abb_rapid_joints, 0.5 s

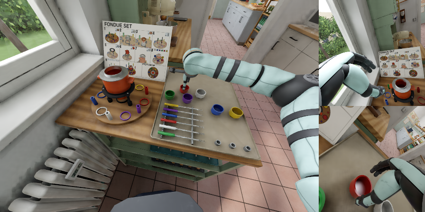R joints 93 57 -73 90 86 -98 113, 652 -212 60, 0 0 -100, 90 -44 0, 64, tips 13 2 104, 18 78 105, 3 78 105. L joints 134 90 -46 109 141 -124 127, 396 225 486, 36 -42 -83, -92 -33 -23, 45, tips 12 -10 104, 20 -67 105, 6 -68 105. Torso joints 165. Base. Head -6 36. Camera 199 -9 424, 64 -9 -76, -11 -99 3
T_ROB_R: MoveAbsJ [93.0,56.9,-72.5,89.8,85.7,-98.0,112.7], vmax, fine, tool0;
T_ROB_R: g_MoveTo 63.5;
T_ROB_R: Set_thumb [12.9,1.6,104.3];
T_ROB_R: Set_index [17.7,77.7,105.3];
T_ROB_R: Set_middle [3.1,77.9,105.2];
T_ROB_L: MoveAbsJ [133.8,89.9,-45.7,109.4,141.0,-124.0,126.5], vmax, fine, tool0;
T_ROB_L: g_MoveTo 44.6;
T_ROB_L: Set_thumb [12.1,-10.4,104.4];
T_ROB_L: Set_index [19.9,-67.5,105.4];
T_ROB_L: Set_middle [5.6,-67.7,105.2];
Set_torso [164.8];
Set_base [0.0,0.0,0.0];
Set_head [-6.4,36.3];

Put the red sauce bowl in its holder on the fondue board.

T_ROB_R: MoveAbsJ [90.6,56.0,-73.2,89.7,82.6,-96.0,113.6], vmax, fine, tool0;
T_ROB_R: g_MoveTo 48.6;
T_ROB_R: Set_thumb [13.0,10.2,104.4];
T_ROB_R: Set_index [17.7,69.4,105.3];
T_ROB_R: Set_middle [3.1,69.8,105.2];
T_ROB_L: g_MoveTo 44.9;
T_ROB_L: Set_thumb [12.2,-10.5,104.5];
T_ROB_L: Set_index [19.6,-67.5,105.4];
